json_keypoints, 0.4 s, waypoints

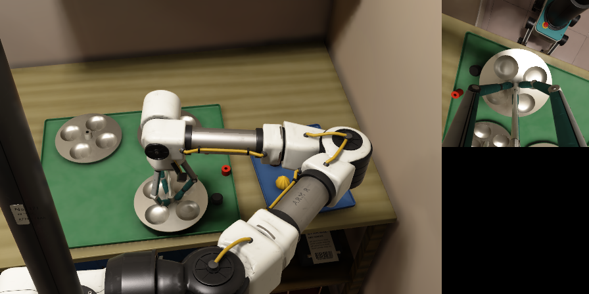R 457 -130 58, 0 0 -100, 10 99 0, 19, tips 0 -15 199, 14 8 199, -15 9 200. Base. Camera -328 -182 1164, 64 -6 -76, -8 -100 1
{"arm": {"points": [456.8, -129.6, 178.1, 455.1, -149.5, 58.2, 459.1, -110.5, 58.0], "thumb": [0.0, -15.0, 199.5], "index": [14.0, 7.7, 199.1], "middle": [-14.8, 8.5, 199.5]}, "base": [0.0, 0.0, 0.000]}

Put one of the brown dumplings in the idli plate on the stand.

{"arm": {"points": [461.4, -128.2, 193.1, 458.7, -154.3, 73.2, 464.4, -102.7, 73.0], "thumb": [0.0, -22.3, 199.5], "index": [19.2, 11.1, 199.1], "middle": [-20.0, 11.9, 199.5]}, "base": [0.0, -0.2, 0.000]}
